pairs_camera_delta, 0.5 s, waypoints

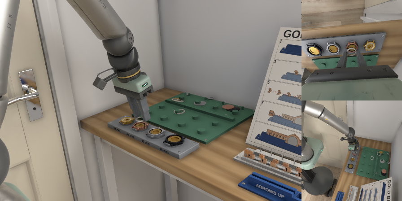R -26 39 915, 24 85 47, -67 -20 71, 30. Camera 404, -9 -93 -35

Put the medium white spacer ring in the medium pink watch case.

position x=-4 y=+8 z=+2 rotation rx=+1.2 ry=+0.2 rz=-0.8 grip=-3
